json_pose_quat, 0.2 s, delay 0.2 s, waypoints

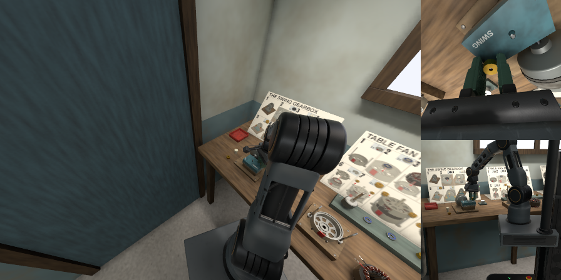R 359 -244 89, 1 0 -100, 99 -17 0, 20. Base. Camera 19 141 650, 70 -22 -68, -30 -95 0
{"arm": {"position": [0.359, -0.244, 0.089], "rotation": [0.001, 0.763, 0.646, 0.002], "gripper": 0.020}, "base": [0.000, 0.000, 0.000]}

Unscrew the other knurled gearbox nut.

{"arm": {"position": [0.359, -0.245, 0.088], "rotation": [0.001, 0.588, 0.809, 0.003], "gripper": 0.000}}
